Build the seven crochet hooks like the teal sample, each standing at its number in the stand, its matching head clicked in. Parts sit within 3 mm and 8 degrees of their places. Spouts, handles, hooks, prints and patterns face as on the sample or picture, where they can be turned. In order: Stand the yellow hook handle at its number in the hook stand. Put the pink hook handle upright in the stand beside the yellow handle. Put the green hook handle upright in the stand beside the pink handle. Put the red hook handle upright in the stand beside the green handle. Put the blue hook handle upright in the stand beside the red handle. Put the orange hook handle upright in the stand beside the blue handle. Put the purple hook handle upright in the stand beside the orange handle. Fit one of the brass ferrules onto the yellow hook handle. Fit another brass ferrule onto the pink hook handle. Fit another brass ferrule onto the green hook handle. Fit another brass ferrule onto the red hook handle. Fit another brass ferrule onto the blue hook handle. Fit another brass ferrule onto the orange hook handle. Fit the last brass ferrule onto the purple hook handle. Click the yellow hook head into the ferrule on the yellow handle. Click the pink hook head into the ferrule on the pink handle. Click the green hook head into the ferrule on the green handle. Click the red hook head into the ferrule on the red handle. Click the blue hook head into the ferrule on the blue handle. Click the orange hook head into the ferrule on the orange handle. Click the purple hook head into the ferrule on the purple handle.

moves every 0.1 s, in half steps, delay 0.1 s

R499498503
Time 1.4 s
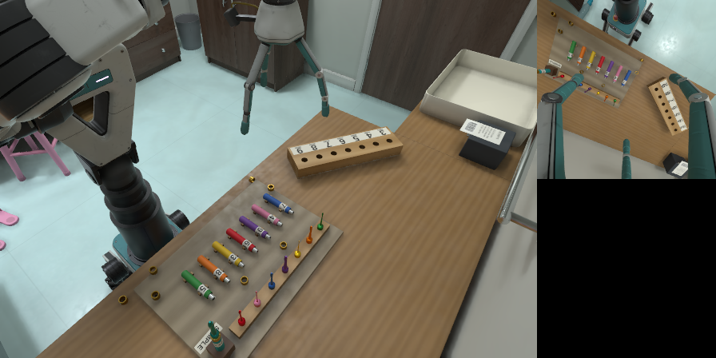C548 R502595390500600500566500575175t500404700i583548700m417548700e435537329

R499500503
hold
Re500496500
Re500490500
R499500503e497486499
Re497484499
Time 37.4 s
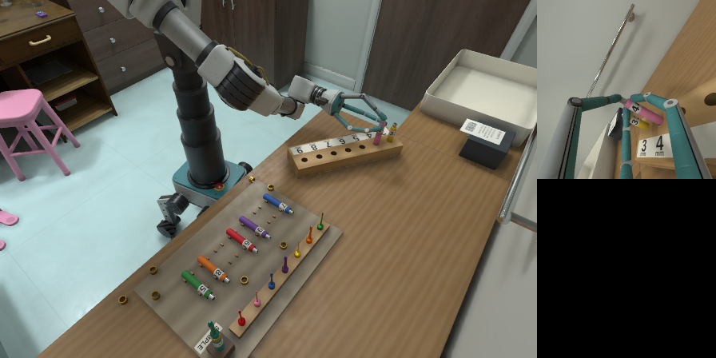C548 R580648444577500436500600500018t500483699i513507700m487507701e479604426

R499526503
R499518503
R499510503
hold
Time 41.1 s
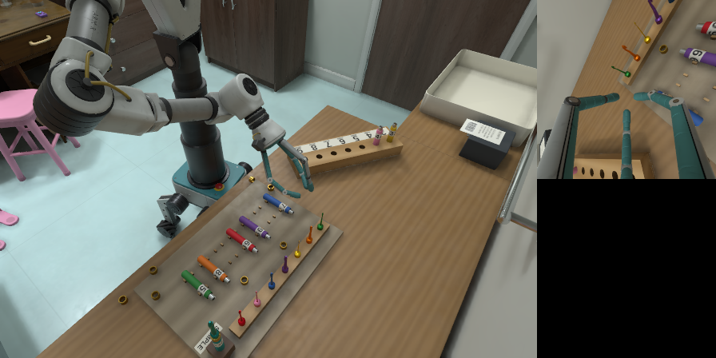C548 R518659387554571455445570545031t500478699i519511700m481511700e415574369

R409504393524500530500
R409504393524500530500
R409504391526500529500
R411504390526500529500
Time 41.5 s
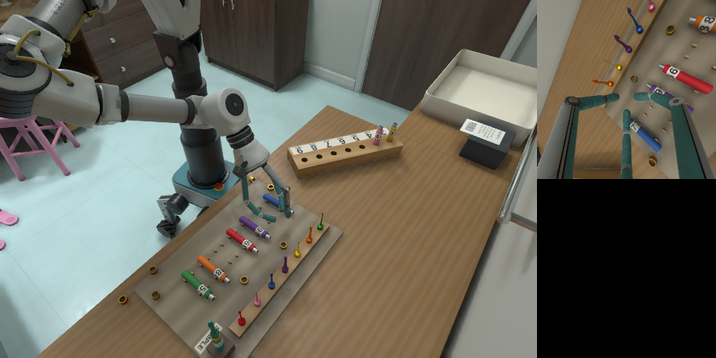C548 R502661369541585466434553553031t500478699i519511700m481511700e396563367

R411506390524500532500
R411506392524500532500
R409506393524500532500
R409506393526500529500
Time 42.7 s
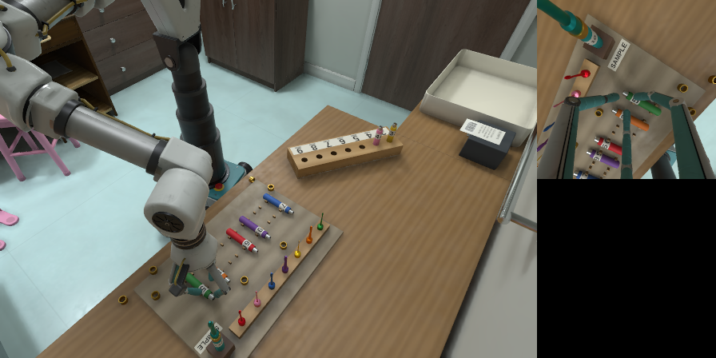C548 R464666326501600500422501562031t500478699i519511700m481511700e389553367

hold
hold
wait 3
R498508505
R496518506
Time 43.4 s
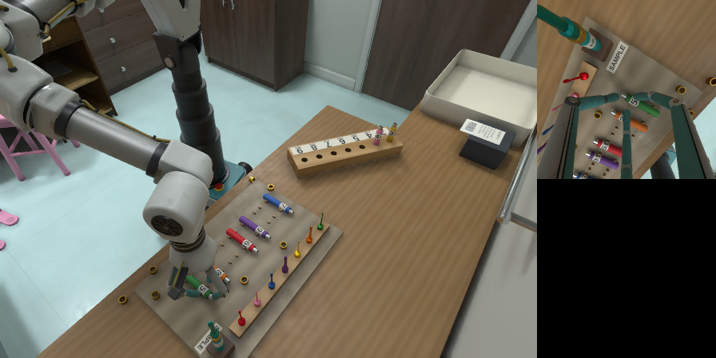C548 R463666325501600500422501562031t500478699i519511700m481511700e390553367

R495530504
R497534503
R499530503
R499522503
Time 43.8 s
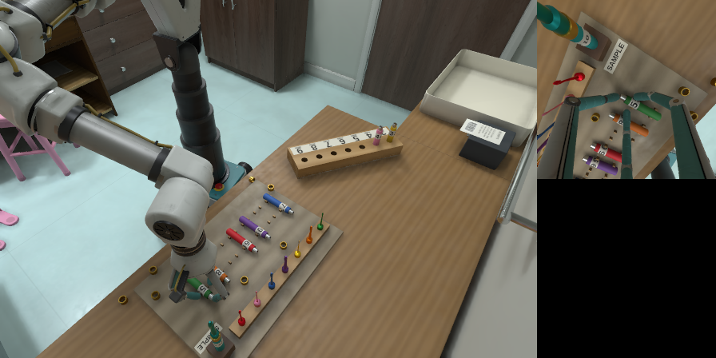C548 R463670325501600500422501562031t500478699i519511700m481511700e391554367

hold
hold
hold
hold
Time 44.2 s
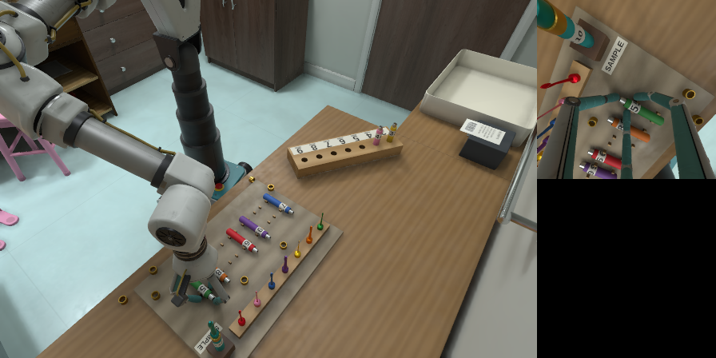C548 R463674325501600500422501562031t500478699i519511700m481511700e392555366

R500498504
Rt500504500i495497500m505496500
hold
Ri495497500m505497500
R499496503i494497500m506497500
Rt500502500i494497500m506497500
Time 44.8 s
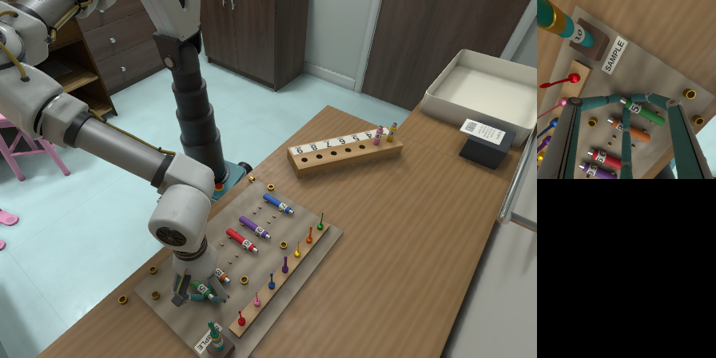C548 R463674325501600500422501562021t500481699i514508700m486508700e392555366

Rt500503500i494497499m507497499
Rt500504500i492496499m509496498
Rt500505499i490496497m511496496
Ri489496497
Rt500505498
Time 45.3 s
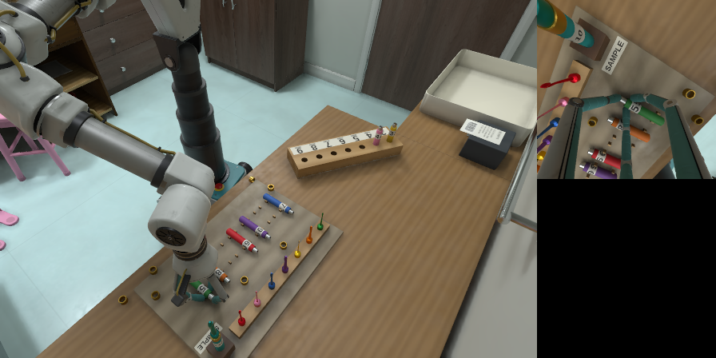C548 R463674325501600500422501562019t500482700i513507701m487507701e392555366

Rm511497497
hold
hold
R499486503
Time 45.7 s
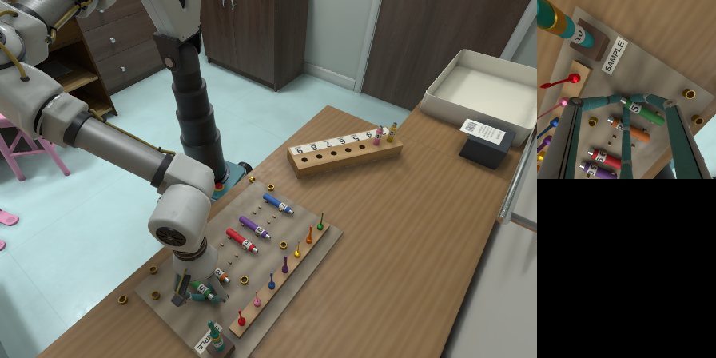C548 R463674325501600500422501562018t500483699i513507701m487507701e392555366

R500472504
R503450509494500496500
R509432520490500489500
R529422543485502482500
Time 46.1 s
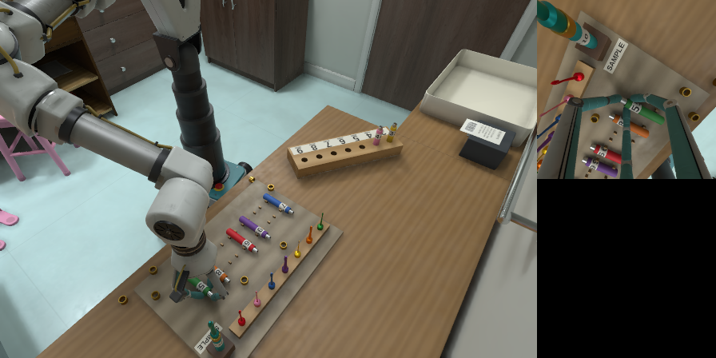C548 R463669326502600499422502562018t500483699i513507701m487508701e390554367

R548422567480502475500
R569438590478500474500
R580454603474500471500
R587470609474500471500
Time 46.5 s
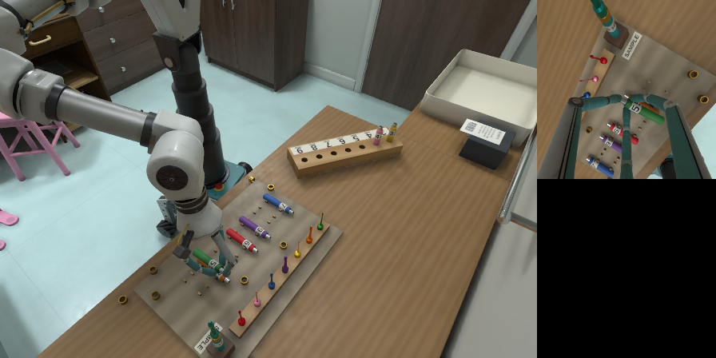C548 R472658335515598487423519561018t500483699i513507701m487508701e380553369

R588478612476500470500
R588480612478500470500
R588480612478500470500e533510490
R588480612476500468500
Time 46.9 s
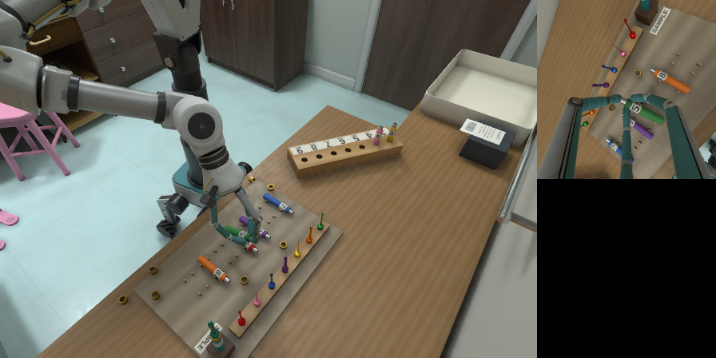C548 R487654352530592473428540557018t500483699i513507701m487508701e379554369

R591480614476500468500
R590482612476500468500
R592482611476500468500
R589482610476500468500
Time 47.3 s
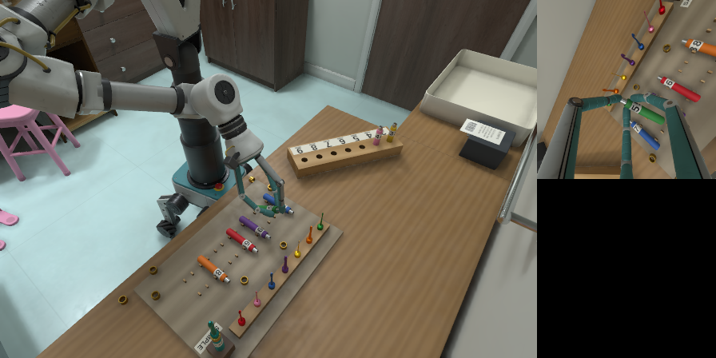C548 R503650370545581461437559550018t500483699i513507701m487508701e390558367

R589482610476500468500
R589482610476500468500e627562509
R591482609476500468500
R591482609476500470500
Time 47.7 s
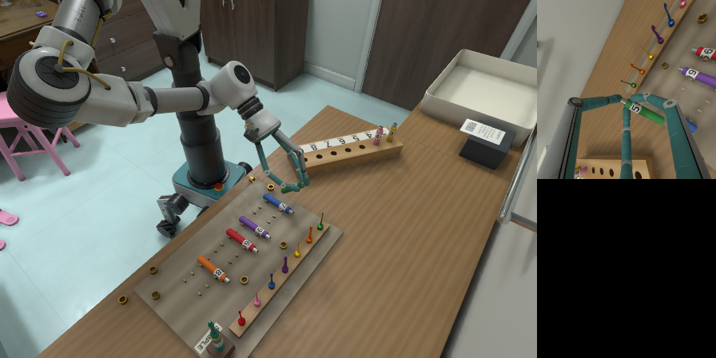C548 R519647387558565451449576541018t500483699i513507701m487508701e409568367

R591484609476500470500
R591484609474500471500
R589484608474500469500e632574569
R589486608474500469500e627568579
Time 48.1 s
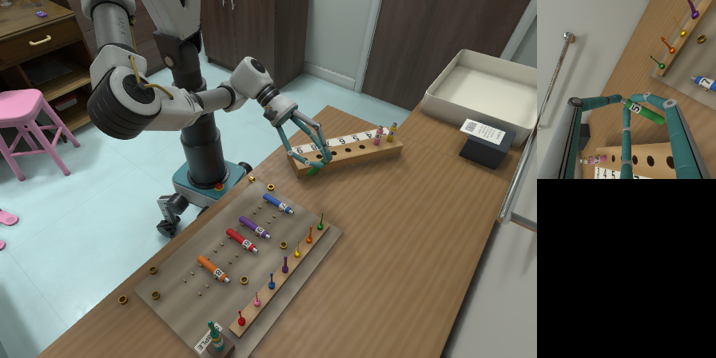C548 R534643404567548443463588530018t500483699i513507701m487508701e433580374

R591484607476500468500e622560587
R591484607476500470500e614556596
R591484607476500470500e608550603
R590490605474500471500e598546609
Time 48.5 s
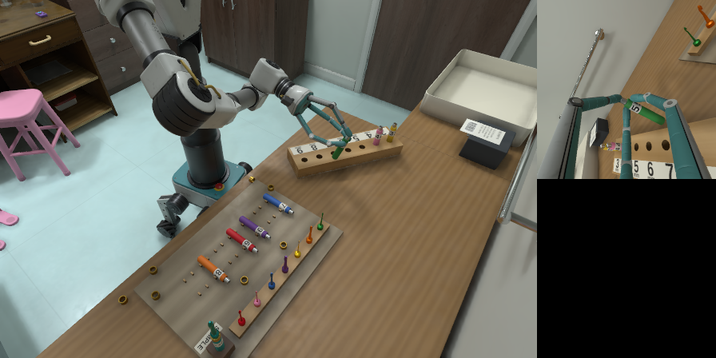C548 R548640419573529438477596519018t500483699i513508701m487508701e455591389

R586494600477498472500e577552610
R574506586480498475500e550556601
R557518568484498480500e532552586
R536524544488500485500
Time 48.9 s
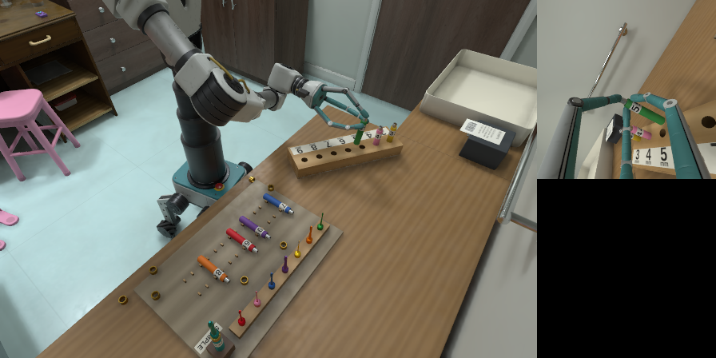C548 R564639437576507436495600505018t500483699i513507701m487508701e469600407

R520522525492500490500
R508516510
hold
R499502503500498500500
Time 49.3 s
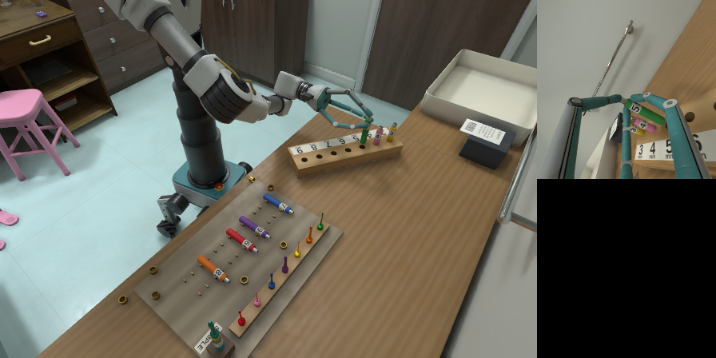C548 R568642441576500435500600500018t500483699i513507701m487508701e471606416

hold
hold
hold
hold
hold
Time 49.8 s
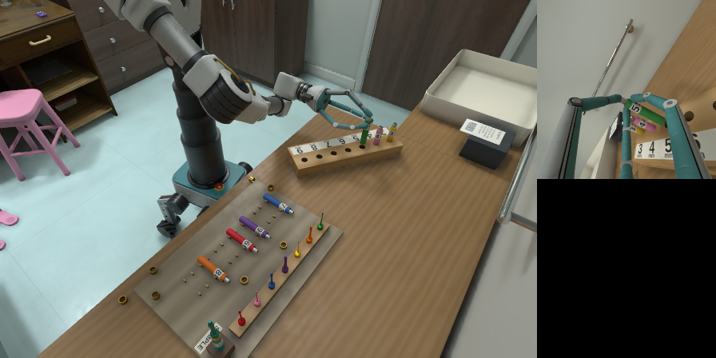C548 R567642441577500436500600500018t500483699i513507701m487508701e471606416

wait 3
R502504499501500502500
R503510497502500506500
R503520497
R502526499503500503500
R501530502
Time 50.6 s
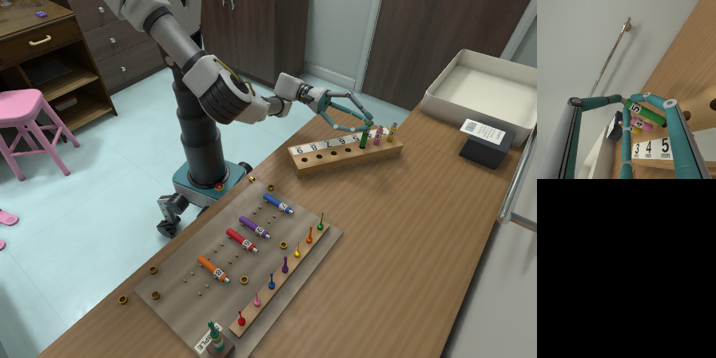C548 R568645440577502436498600501018t500483699i513507701m487508701e471606416

R501532504
R501532502
R499530503
R499526503
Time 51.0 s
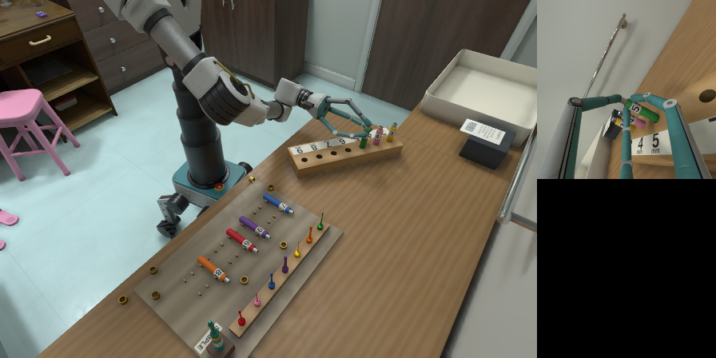C548 R568650440577503436498600502018t500483699i513507701m487508701e470608418

R500518504
hold
R499502503
hold
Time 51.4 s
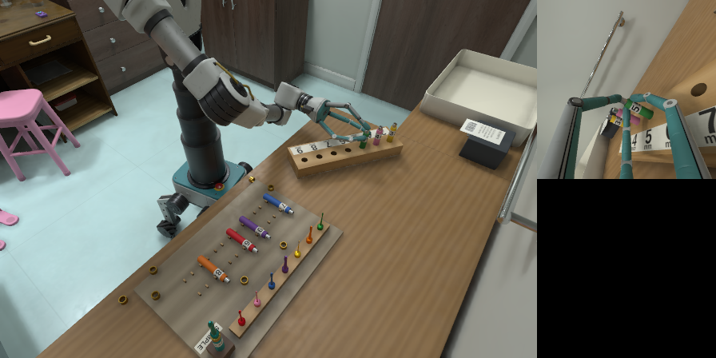C548 R568653440577503436498600502018t500483699i513507701m487508701e469610420

hold
Rt500494500i506503500m494503500
Ri505503500m495503500
Rt500495499i505503499m495503499
Rt500498500i503502500m497502500
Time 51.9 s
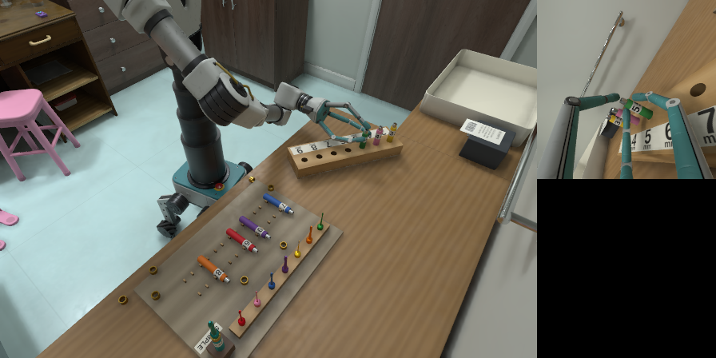C548 R568654440577503436498600502028t500478699i517510701m483510701e469610420

Rt500500501i501501499m499501499
Rt500501501
Rm500500499
hold
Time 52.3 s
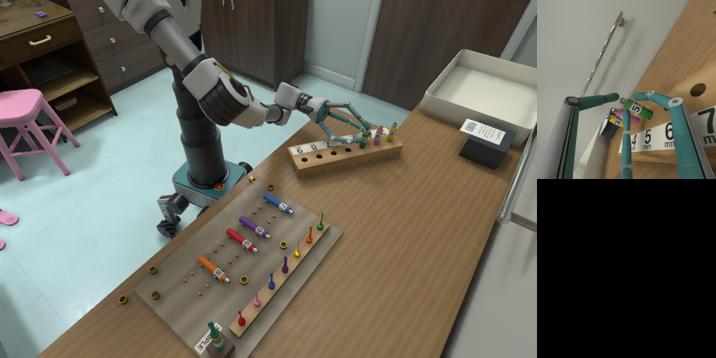C548 R568654440577503436498600502031t500477700i519511700m481511700e469610420

hold
R491494510
R480490516
R459486517504500505500e491496482
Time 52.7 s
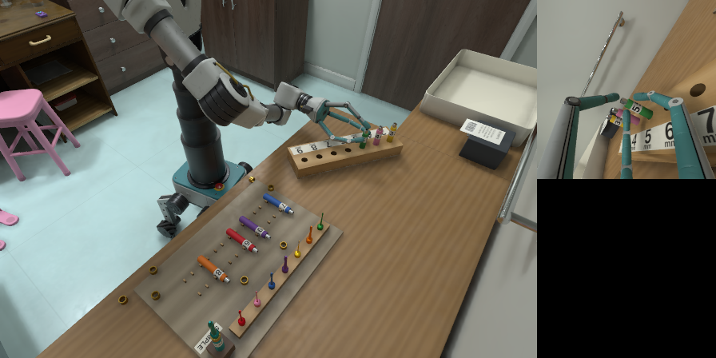C548 R568653441577503436498600502031t500478700i519511700m481511699e469610420

R441484509509500514500
R421486476517500524500
R410490441524500532500
R405496411531500538500e414454372
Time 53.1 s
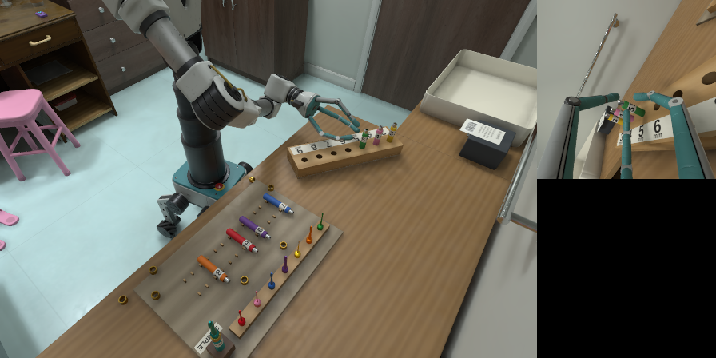C548 R560652441576511436491599507031t500478700i519511700m481511699e466609414

R407500398533500539500e403442369
R409504393534500541500e394432375
R411504390533502539500e385424385
R411504390532502541500
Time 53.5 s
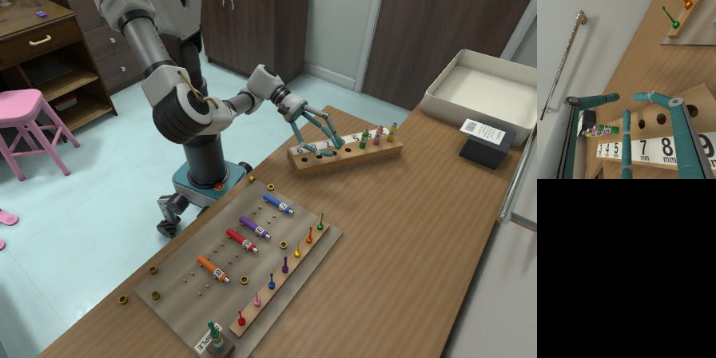C548 R542655423570542442467591526031t500478700i519511700m481511699e451600392

R412504389532500540500
R414506389534500541500
R414506389534500541500
R414506389534500541500
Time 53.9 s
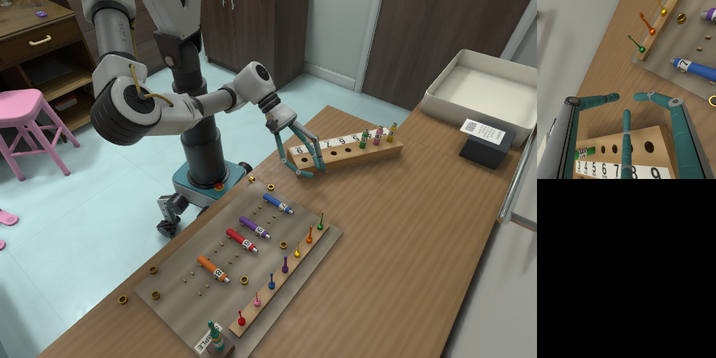C548 R527658404557567452447574542031t500478700i519511700m481511699e431586376

R414506389534500541500
R414508389534500541500
R416508388534500541500
R415510386534500541500
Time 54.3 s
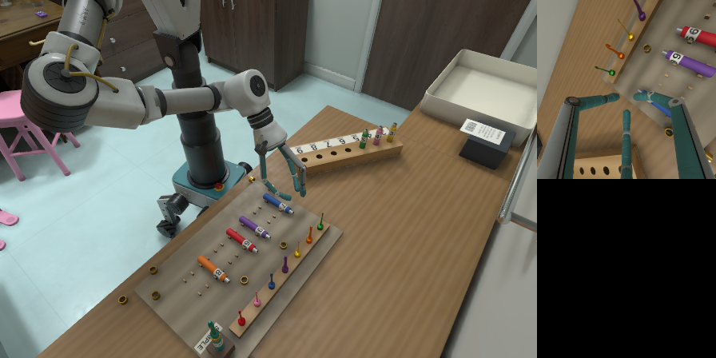C548 R514661388541584465434554552031t500478700i519511700m481511699e411571368

R417510386534500541500e446440492
R417510390533500539500e462450495
R422510397533500537500
R431508410529500532500
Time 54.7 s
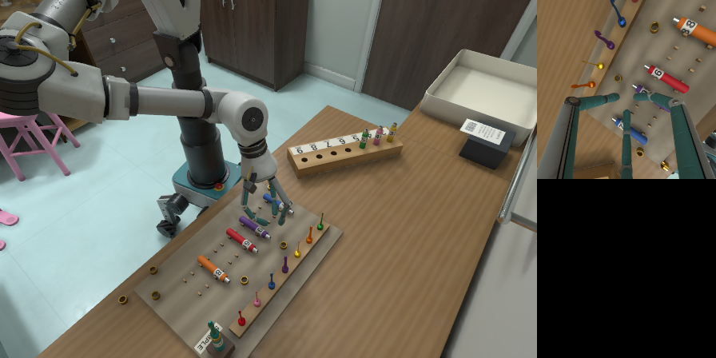C548 R497664368518597485424523560031t500478700i519511700m481511699e401561366

R443506427525500527500
R461504451518500521500
R474502469512500515500
R486500484
